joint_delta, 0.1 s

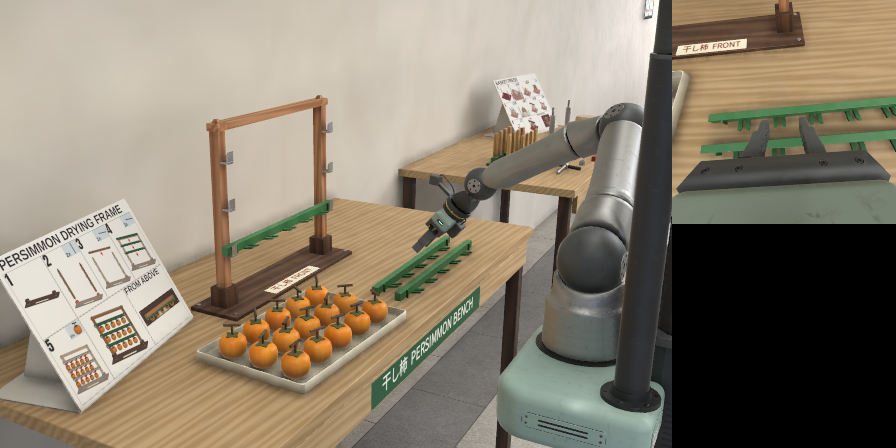R joints 91 60 62 103 -57 20 -7, 527 -391 89, 64 -1 -77, -1 -100 0, 42. Torso joints 503. Base. Camera -226 1328 714, 48 -83 -29, -86 -50 0

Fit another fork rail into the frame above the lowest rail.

R564541520498507523427500 B500500500
